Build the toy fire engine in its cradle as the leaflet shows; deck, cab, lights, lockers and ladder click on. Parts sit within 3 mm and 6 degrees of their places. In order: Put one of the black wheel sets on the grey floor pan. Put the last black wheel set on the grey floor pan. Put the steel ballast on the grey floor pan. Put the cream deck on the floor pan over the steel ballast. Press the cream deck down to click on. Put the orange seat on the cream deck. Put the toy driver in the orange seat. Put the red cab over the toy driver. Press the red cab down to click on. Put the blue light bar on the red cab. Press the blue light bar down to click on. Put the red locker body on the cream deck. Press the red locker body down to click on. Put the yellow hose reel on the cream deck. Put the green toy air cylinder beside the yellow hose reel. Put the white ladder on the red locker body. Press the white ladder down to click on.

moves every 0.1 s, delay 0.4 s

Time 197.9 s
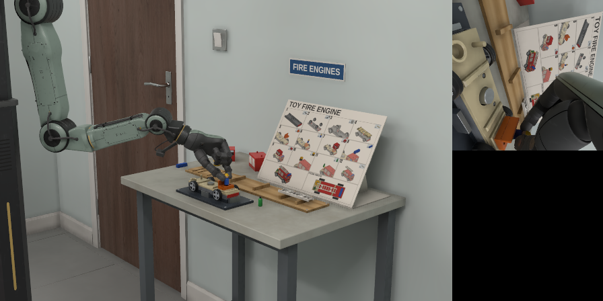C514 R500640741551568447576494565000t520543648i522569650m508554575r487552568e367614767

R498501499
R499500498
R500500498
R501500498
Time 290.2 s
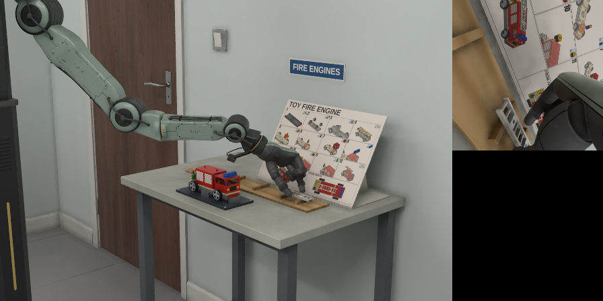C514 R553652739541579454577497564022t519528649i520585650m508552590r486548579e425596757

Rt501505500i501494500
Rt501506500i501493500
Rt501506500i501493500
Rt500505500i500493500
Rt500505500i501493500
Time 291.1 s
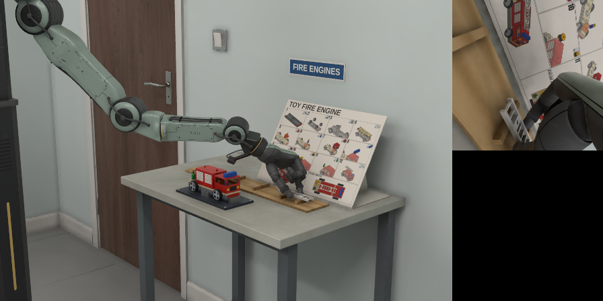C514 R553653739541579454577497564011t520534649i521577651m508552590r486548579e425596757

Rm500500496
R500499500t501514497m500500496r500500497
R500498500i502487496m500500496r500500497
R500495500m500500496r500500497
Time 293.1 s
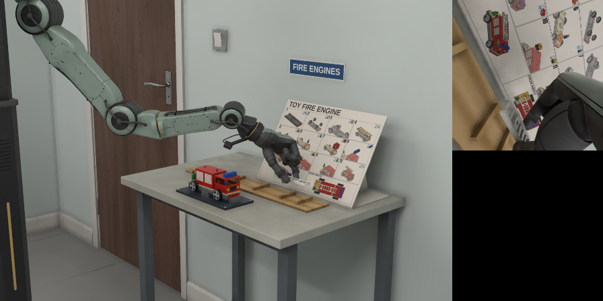C514 R549640740541579455577497564010t520535649i521575650m508554576r486552568e422599758

R450491512
R449493512500500500500
R448495512
R448497512
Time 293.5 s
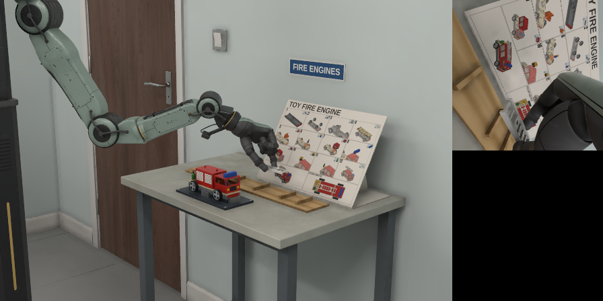C514 R531632744543578455576496564010t520535649i521575650m508554576r486552568e407609761

R450499512500501500500
R455503511
R462506509
R474508506
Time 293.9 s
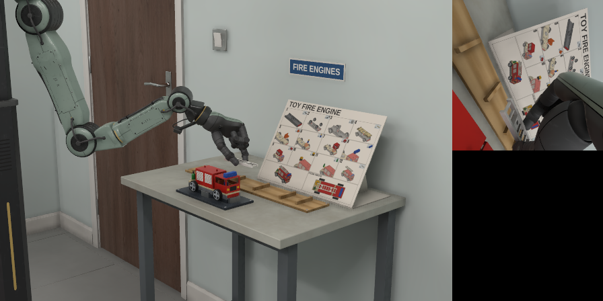C514 R509629750543578455576495565010t520535649i521575650m508554576r486552568e388617765

R485509503
R494506501
hold
hold
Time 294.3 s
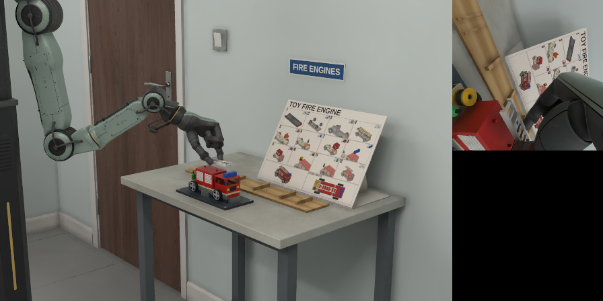C514 R490631754543578455577495564010t520535649i521575650m508554576r486552568e369621768

R501502500501500500500
R501504501502501500500
R501504500
R500504500
R500503500
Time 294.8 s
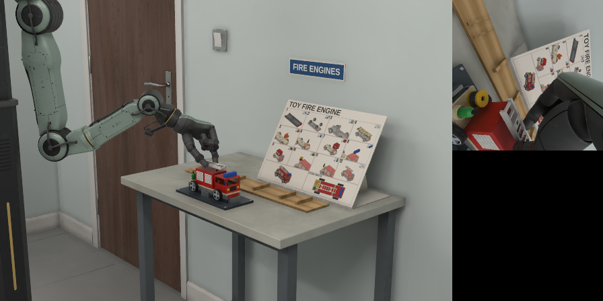C514 R488633755543578455577495564010t520535649i521575650m508554576r486552568e365622768

R500503500
hold
hold
hold
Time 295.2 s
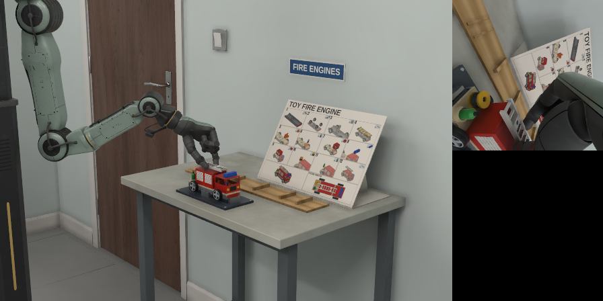C514 R488634755542579456577494563010t520535649i521575650m508554576r486552568e365622768

Rt502507499i501494499
Rt501500500i500499500
Rt500499500i500501500
hold
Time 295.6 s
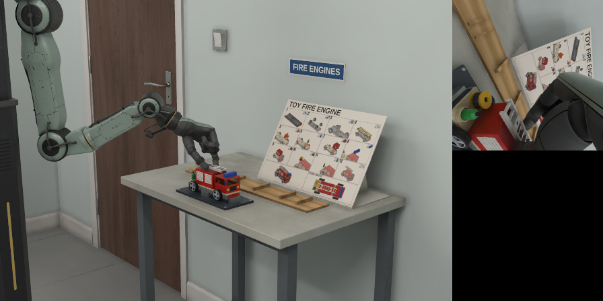C514 R488635755542579455577494563010t519535648i521575650m508554576r486552568e364622768

Rt501499500i500500499
Rt501498500i500501500
Rt501494500i499505500m500500501r500500501
R500501500t501491500i499508499m500499506r500498505
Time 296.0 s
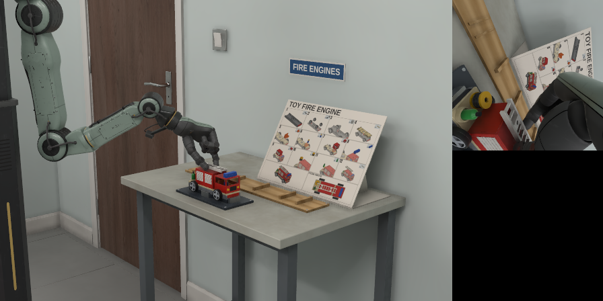C514 R488635755542579455577494563011t519534649i521576651m508554576r486552568e364622768

Rt501491500i499506499m500500507r500499506
Rt501492501i499503500m500500507r500499506
R500498500t500499500m500500507r500499506
R500496500t500503500m500500503r500498505
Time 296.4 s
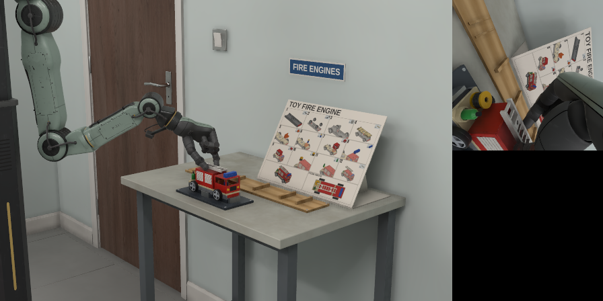C514 R488635755542579455577494563014t519533648i521578650m508554576r486552568e364622768

R499493499m500500503r500498504
R498490498t500503500m500500502
R494489496
R489490492m500500502r500500501
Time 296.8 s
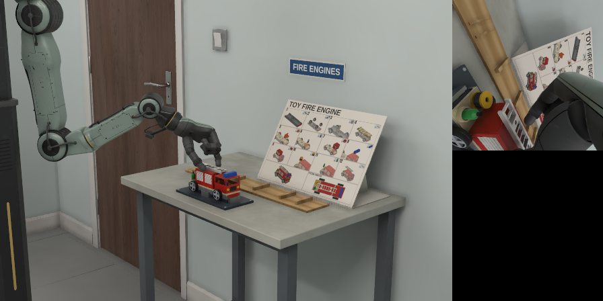C514 R488635755542579456577494563026t519524649i520585650m508553585r486550575e364622768

R488494491
R490501493
R494505495
R498503498
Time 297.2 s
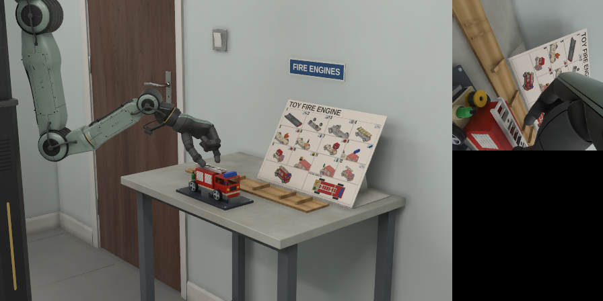C514 R487631754542579456577494563021t520528648i520584650m508553588r487548579e365622768

hold
hold
R499504500
R499508500
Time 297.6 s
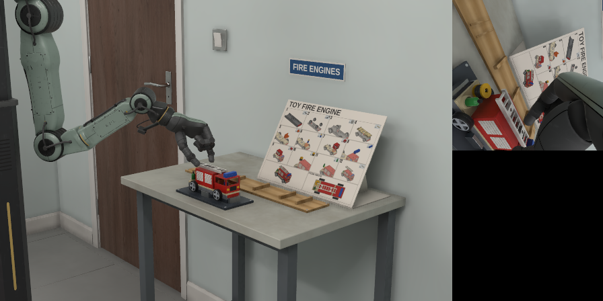C514 R483631751543579456577494563021t520528648i520584650m508553589r487548580e361622769

R500509500
R500508500
R499507500
R499508500
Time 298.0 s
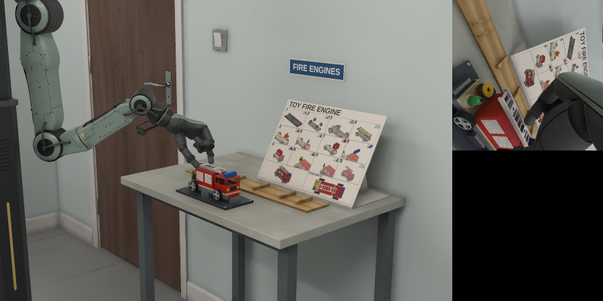C514 R482632751542579456577494563021t520528648i520584650m508553589r486548580e361622769

R498510500i500499500
R497513500
R498516500
R498518500
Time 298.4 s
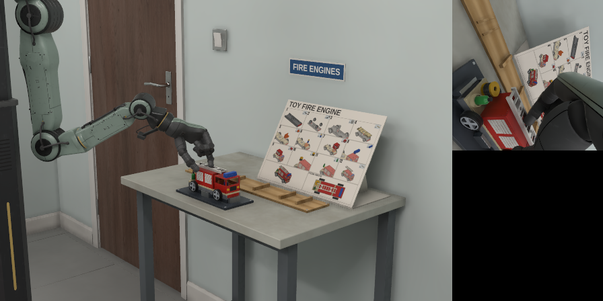C514 R482635751543579456577493563021t520528648i520584650m508553589r486548580e359622769

R498518500i501497500
R498517501i501496500
R498516502
Ri501494499
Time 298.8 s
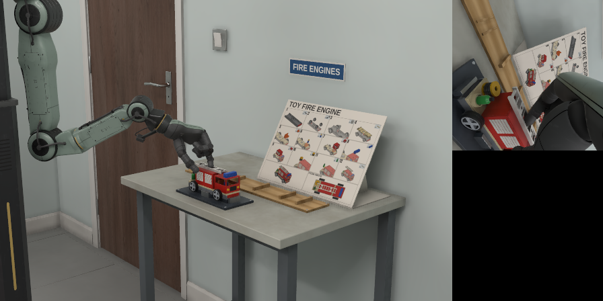C514 R482636750545578456577491563022t520528648i519586650m508553589r486548580e357622769

R500510502
R501505501i501493499
R502499501
R501494500499499504500i501494500
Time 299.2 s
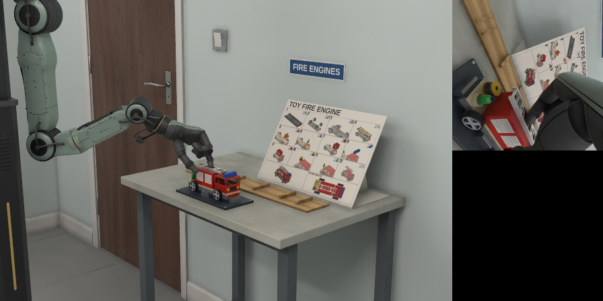C514 R482636750546577456577489562022t520528648i519587650m508553589r486548580e356622770

R501489500
R500487500i500499500
R500491500i500503500
Ri499504500
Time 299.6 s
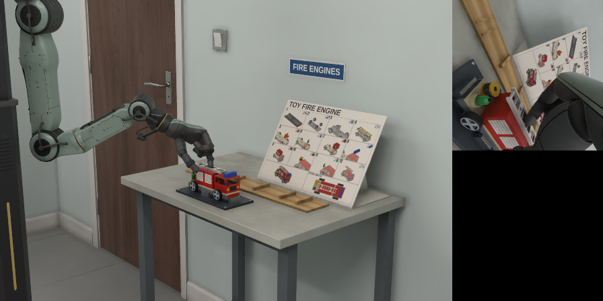C514 R482635751543579456577492563020t520528648i520583650m508553589r486548580e358622769

hold
hold
R500493500t500498500i500503500
R500484500t500495500i500506500
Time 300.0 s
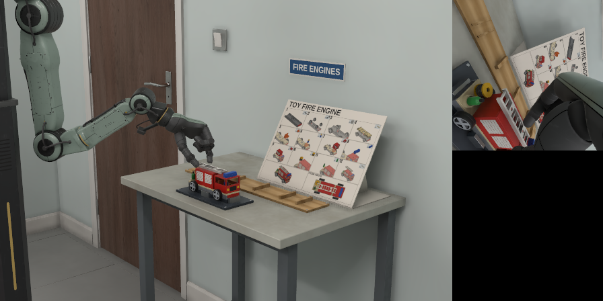C514 R482631751542579456577494563020t520528648i520581650m508553589r486548580e361622769

R499475500t500491500i500509500
R497469500t500489500i500510500
R493463500t500489500i500511500
R490460501t500489500i500511500
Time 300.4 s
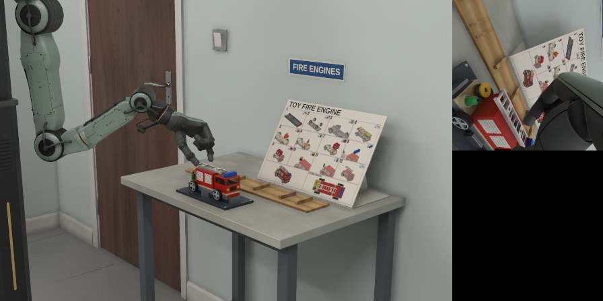C514 R482629751542579456577494563022t520527648i520585650m508553589r486548580e362622768

R488464501t500489500i500511500
R488470501t500488500i500511500
R490477500t500488500i500511500
R493484500t500488500i500511500
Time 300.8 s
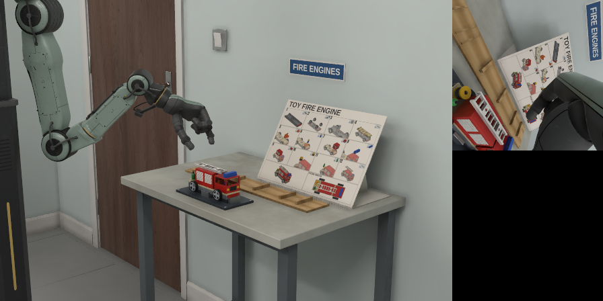C514 R480614751543579456577494563041t519515649i520597650m508553589r486548580e368621767

R497492500t500489500i500511500
Rt500490499i500510499
Rt500492499i500507499
hold
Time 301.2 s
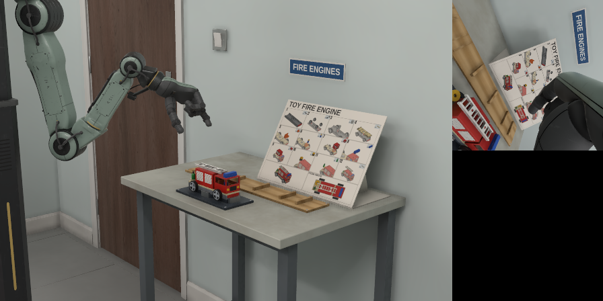C514 R475602751543579456577494563062t519501649i520612650m508553589r486548580e374620766

hold
hold
hold
hold
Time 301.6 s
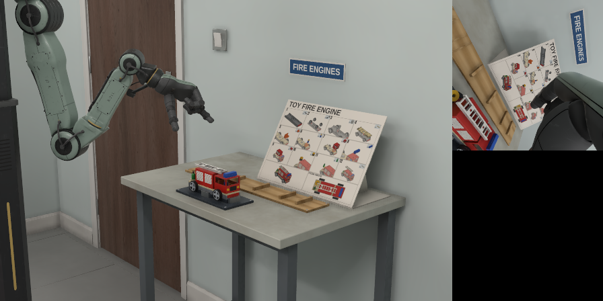C514 R475601751542579456577494563081t519488648i520623649m508553589r486548580e376620765

hold
hold
hold
hold
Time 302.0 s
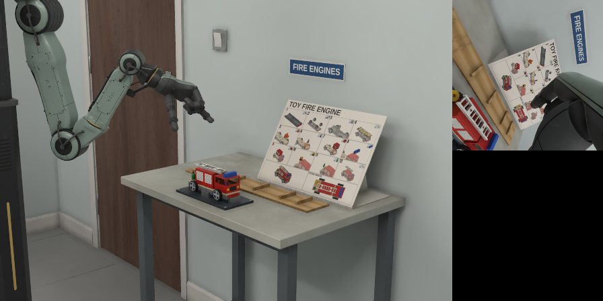C514 R475601751542579456577494563082t519487647i520623649m508553589r486548580e376620765

hold
hold
hold
hold
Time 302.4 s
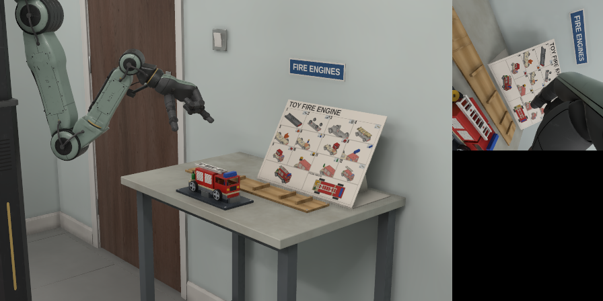C514 R475601751542579456577494563082t519487647i520623649m508553589r486548580e376620765

done
